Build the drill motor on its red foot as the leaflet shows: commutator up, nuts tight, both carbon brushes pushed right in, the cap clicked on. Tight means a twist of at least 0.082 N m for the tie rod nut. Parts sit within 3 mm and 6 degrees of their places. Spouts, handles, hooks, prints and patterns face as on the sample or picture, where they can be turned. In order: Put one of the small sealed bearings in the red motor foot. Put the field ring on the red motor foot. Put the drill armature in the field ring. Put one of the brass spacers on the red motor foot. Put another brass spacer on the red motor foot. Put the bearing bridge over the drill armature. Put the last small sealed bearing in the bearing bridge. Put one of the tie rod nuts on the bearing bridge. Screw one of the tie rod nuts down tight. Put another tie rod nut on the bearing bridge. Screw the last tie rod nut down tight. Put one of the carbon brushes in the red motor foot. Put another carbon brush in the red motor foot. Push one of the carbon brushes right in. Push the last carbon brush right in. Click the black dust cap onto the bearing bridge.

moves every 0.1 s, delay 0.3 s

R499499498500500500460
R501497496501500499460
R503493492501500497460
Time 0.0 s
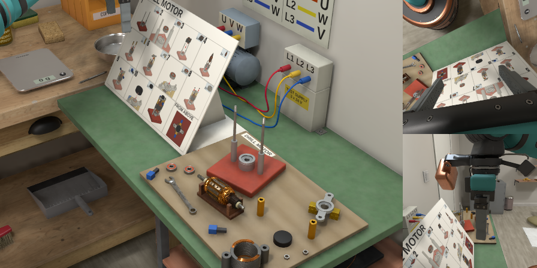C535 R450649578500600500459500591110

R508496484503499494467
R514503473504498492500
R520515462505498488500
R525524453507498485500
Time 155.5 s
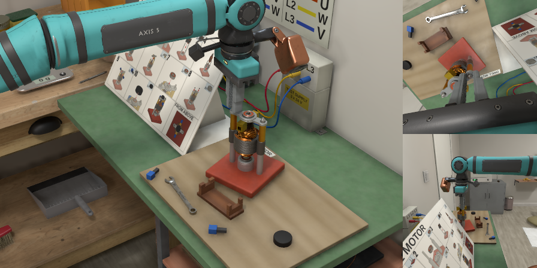C535 R517673521500600500449500586015

R499499500500500500485
hold
hold
hold
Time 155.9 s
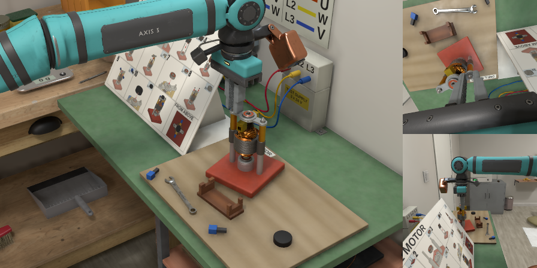C535 R517673520500600500439500579015

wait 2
R499499499501522500500
R499499499500544500500
R499499499500561500500
R499499499500566500500
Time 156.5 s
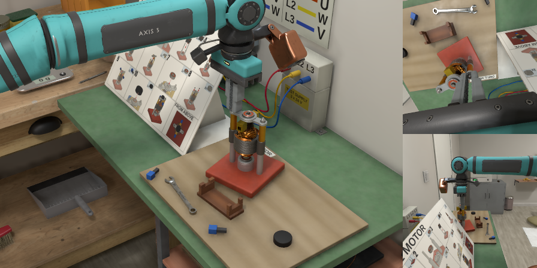C535 R517673520500600500439500579009

R499499500500567500500
R499499500500568500500
R499499500499567500500
R499499500499567500500
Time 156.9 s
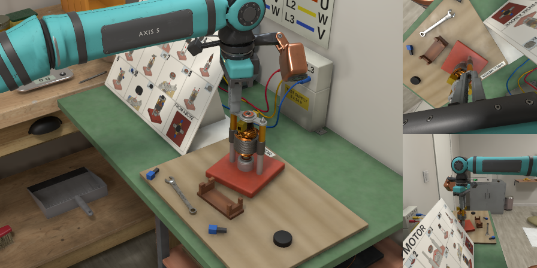C535 R517673520500600500492500600009

R499499499499567500500
R499499499500568500500
R499499499500568500500
R499498500500567500500
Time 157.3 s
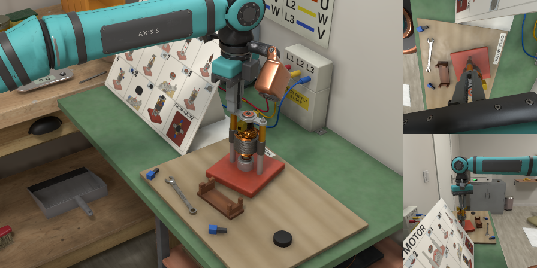C535 R517673520500600500565500576009

R499498500500567500500
R499498500500567500500
R499498500500568500500
R499498500500564501500
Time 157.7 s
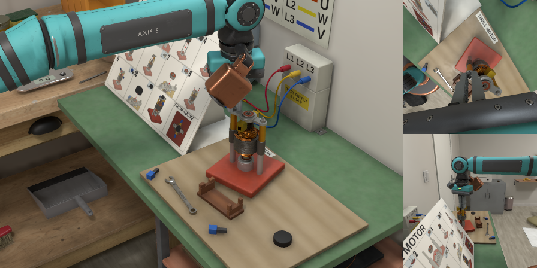C535 R517674520500600500600500507009

R499498500500546501500
hold
hold
hold
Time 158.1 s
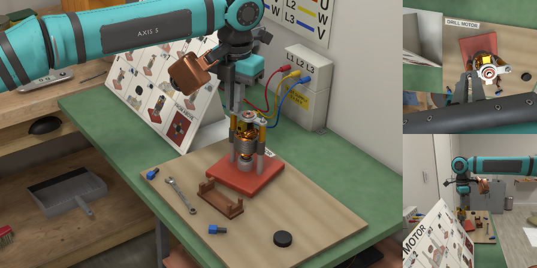C535 R517674520500600500576500435009

hold
R499498500501500499510
R499498500501500500506
hold
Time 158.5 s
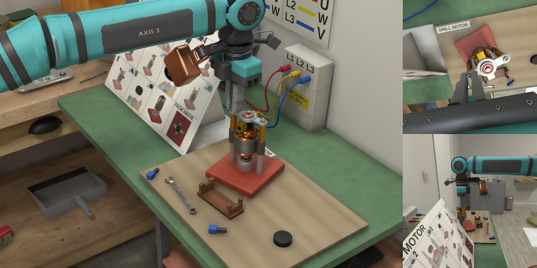C535 R517674520500600500561500420009

R500499499500500500500
R500499499500496500500
R499499499500478500500
R499499499500457500500
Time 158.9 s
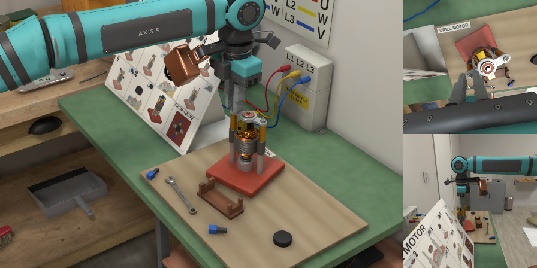C535 R517673521500600500561501420015

R499499500500441500500
R499499500500435499500
R499498500500433499500
R499498499500433499500
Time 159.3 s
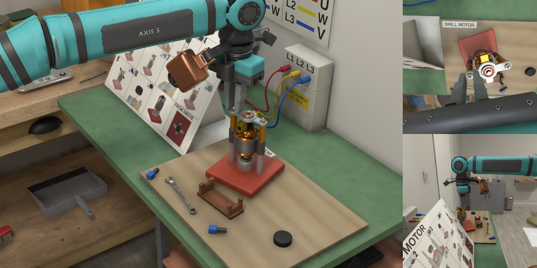C535 R517673520500600500581501441015

R499498499500433500500
R499499499500433500500
R499499500500432500500
R499499500500432499500
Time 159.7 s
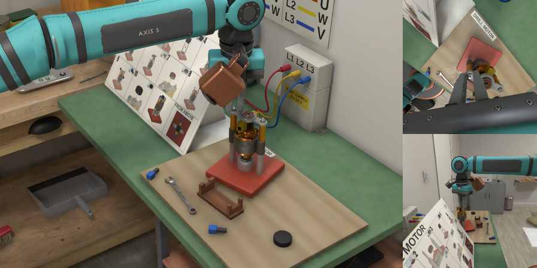C535 R517673520500600500599500515015

R499499500500432499500
R499499499500433499500
R499499499500433500500
R499499499500433500500
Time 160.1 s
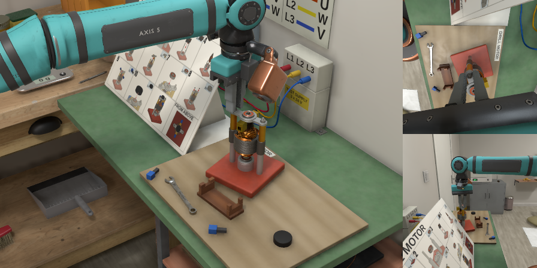C535 R517673521500600500559500580015

R499499500501433500500
R499499500501436500500
R499499500501454500500
hold
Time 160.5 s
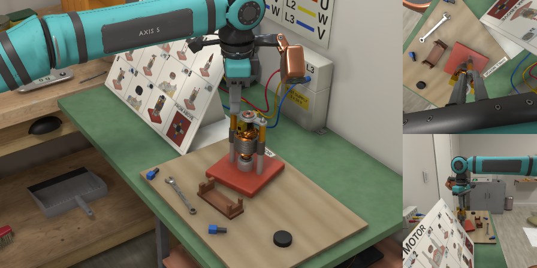C535 R517673520500600500485500599015

R499499499500492500500
hold
hold
R499499500500500500485
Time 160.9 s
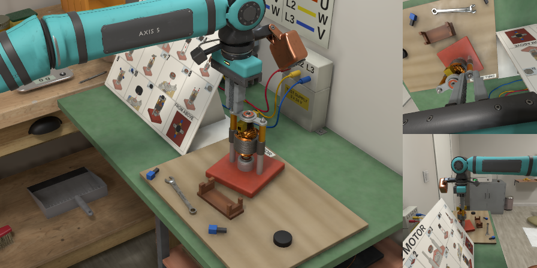C535 R517673521500600500440500580015

hold
hold
hold
hold
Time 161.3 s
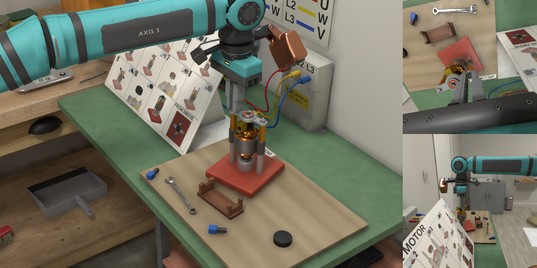C535 R517673521500600500439500579009

hold
R499499499500522500500
R499499499500544500500
R499499499500561499500
R499499499500566499500
R499499499500567500500
R499499500500567500500
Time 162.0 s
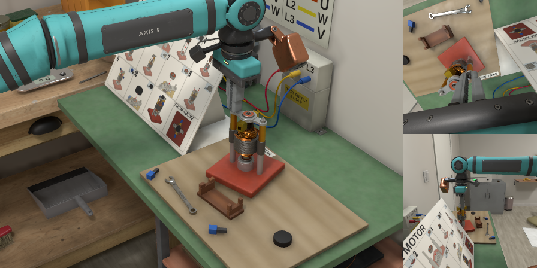C535 R517673521500600500456500590009

R499499500500567500500
R499499500500567500500
R499499500500568500500
R499499500500568500500
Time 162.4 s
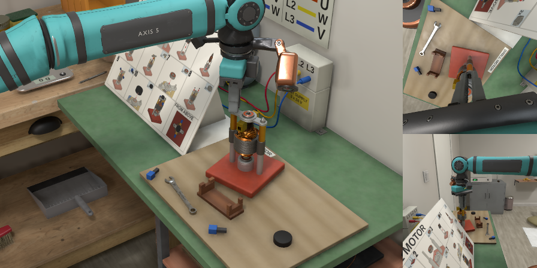C535 R517673520500600500531500595009

R499499500500568500500
R499499500500567501500
R499499500500567501500
R499499500500567501500
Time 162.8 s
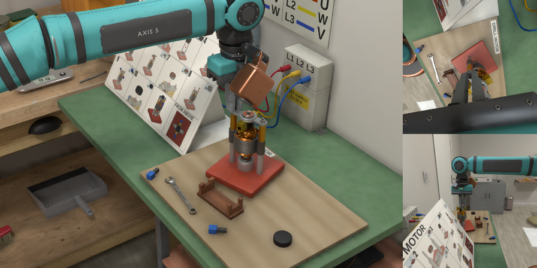C535 R517673520500600500589500545009

R499499500500567500500
R499499500500564500500
R499499500500546500500
hold
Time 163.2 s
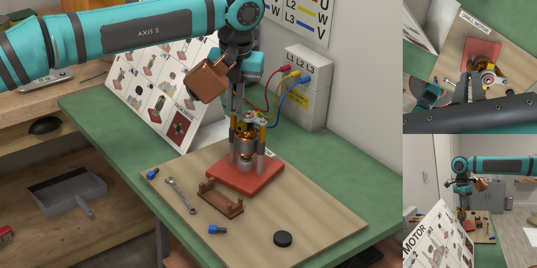C535 R517673520500600500595500469009

hold
hold
hold
R500499500500500500510
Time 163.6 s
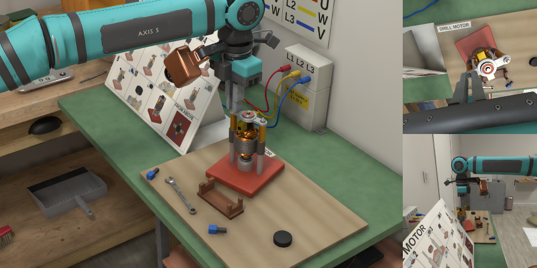C535 R517673520500600500562500422009

R500498500500500500506
hold
hold
R498499499500497500500
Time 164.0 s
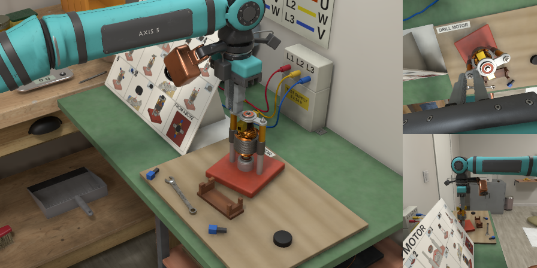C535 R517673521500600500561500421019

R499499499501479500500
R499499499501457500500
R499499499500441500500
R499499500500434499500
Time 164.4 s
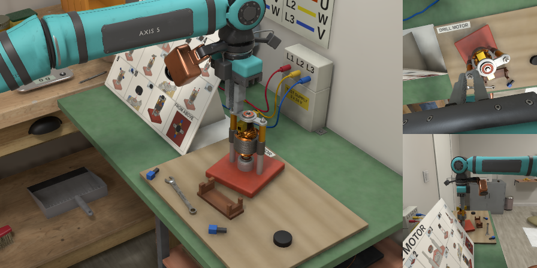C535 R517673521500600500562500422015

R499499500500433499500
R499499500500433500500
R499499499500433500500
R499499499500433500500
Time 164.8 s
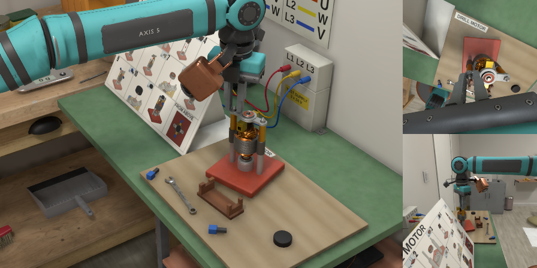C535 R517673521500600500597500476015

R499498499500432499500
R499498500500432499500
R499499500500432499500
R499499500500433500500
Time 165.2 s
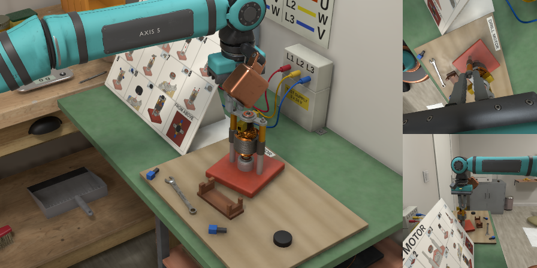C535 R517673520499600500586501551015

R499499499500433500500
R499499499501433500500
R499499499501433500500
R499499500501436500500
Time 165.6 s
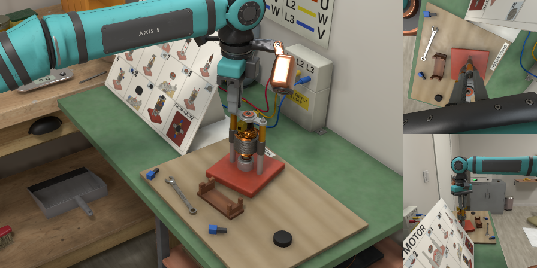C535 R517673521500600500524500597015

R499499500500454500500
hold
hold
hold
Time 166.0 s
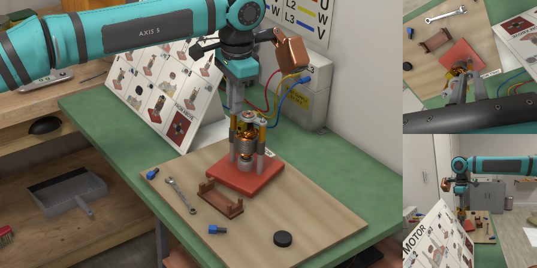C535 R517673520500600500450500587015

hold
R499499499501500500485
hold
hold
hold
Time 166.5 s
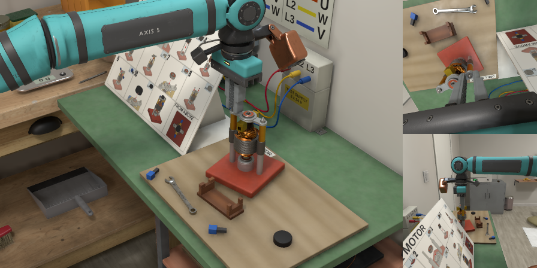C535 R517673521500600500440500580015

hold
hold
R499499499500520500500
R499499499500540500500
R499499499499556500500
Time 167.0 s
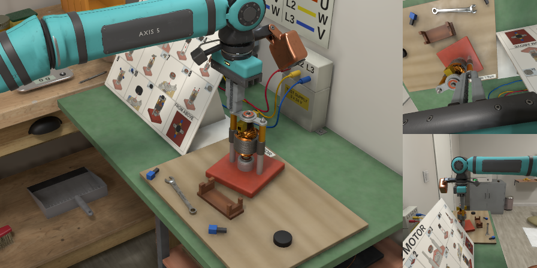C535 R517673521500600500439499580009

R499499499499558500500
R499499499500496500500
hold
hold
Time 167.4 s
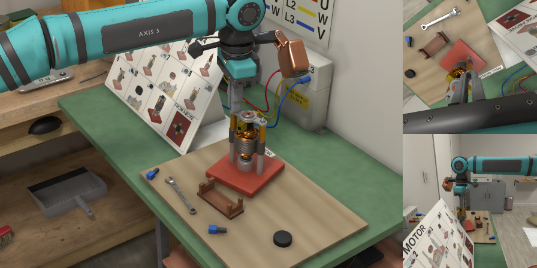C535 R517673521500600501478499598009

hold
hold
R499499499500504500500
R499499499500509500500
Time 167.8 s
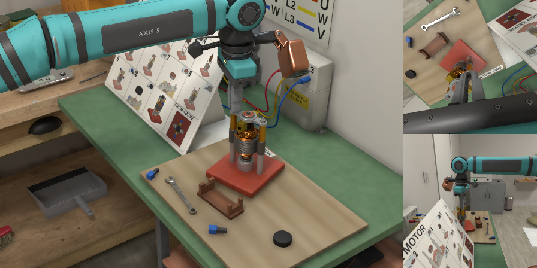C535 R517673521500600500469499595009

R499499499499510500500
hold
hold
hold
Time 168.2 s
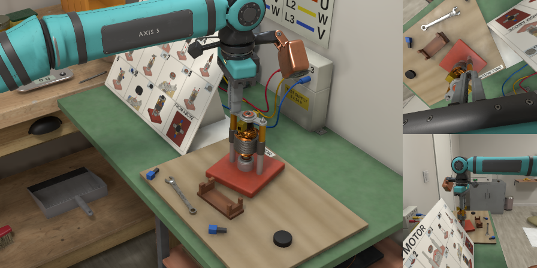C535 R517673521500600501473499596009

hold
R499499499500501500510
R499499499500501499505
hold
hold
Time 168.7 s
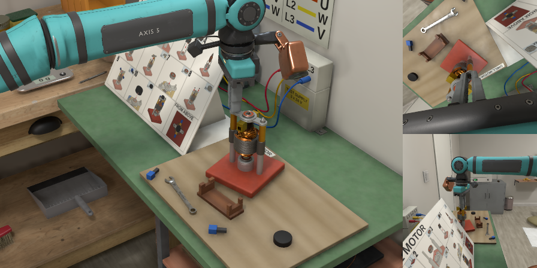C535 R517673521500600500476500597009

R499499500500500500500
hold
hold
R499491499
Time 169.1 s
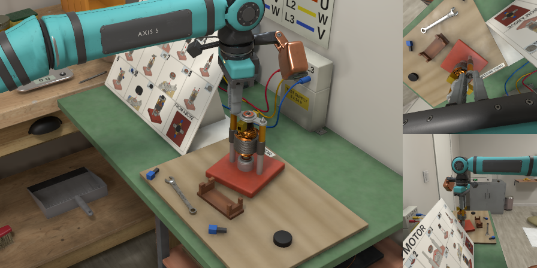C535 R517674520500600500477500597014

R499485498
R497483491501502499500
R495488483501503498500
R492498469501505496500
R489507458501506495520
